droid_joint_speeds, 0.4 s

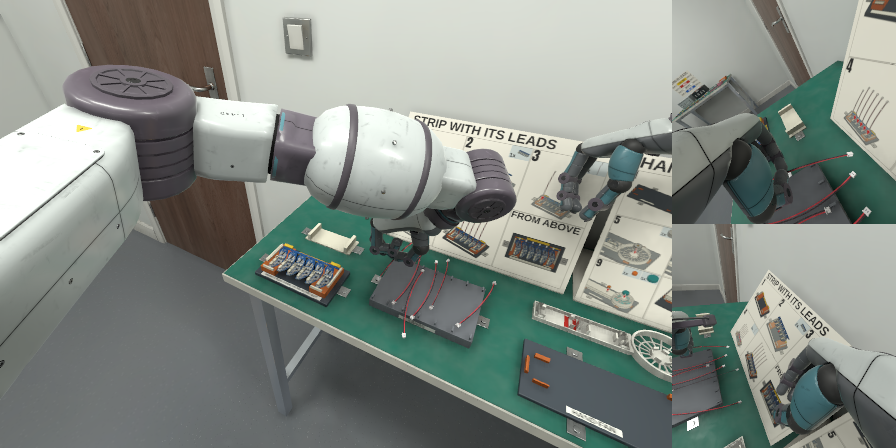R joints 91 59 -39 93 84 -84 13, 764 -380 197, -24 20 -95, 94 31 -17, 14, tips 21 40 153, 30 75 154, 6 75 154. L joints 126 9 -105 90 74 -107 146, 735 -62 59, 0 0 -100, -39 -92 0, 0, tips 24 -49 133, 28 -64 135, 9 -54 85. Torso joints 366. Base. Camera 243 9 529, 79 8 -61, 10 -100 0

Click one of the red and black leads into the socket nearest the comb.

[0.00, 0.00, 0.00, 0.01, 0.00, 0.00, 0.01, 0.88, 0.000, 0.000, 0.000, 0.000, 0.000, 0.000, 0.000, 0.000, 0.000, 0.09, 0.29, 0.00, 0.53, -0.40, 0.26, 0.15, 1.00, 0.000, 0.000, 0.000, 0.000, 0.000, 0.000, 0.000, 0.000, 0.000, 0.000, 0.000, 0.000, 0.000]
